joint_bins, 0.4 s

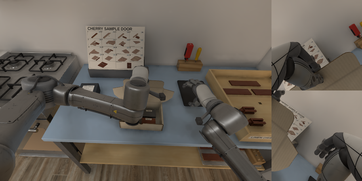R joints 6 36 -24 130 -1 -48 37, 600 -224 197, 60 16 -79, 76 21 62, 73, tips 11 6 134, 25 95 135, 7 96 135, -11 97 131. L joints 65 34 -80 125 0 -100 97, 610 2 261, 51 -1 -86, -86 1 -51, 0, tips 18 -45 134, 24 -58 136, 7 -59 135, -11 -60 132. Torso joints 769. Base. Camera 135 4 671, 71 5 -70, 7 -100 0

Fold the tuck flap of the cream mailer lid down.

132 118 129 116 120 136 127 180 128 128 128 128 128 128 128 128 128 128 128 128 116 122 96 115 56 122 144 0 128 127 128 128 128 128 128 128 128 128 126 128 127 128 128 128
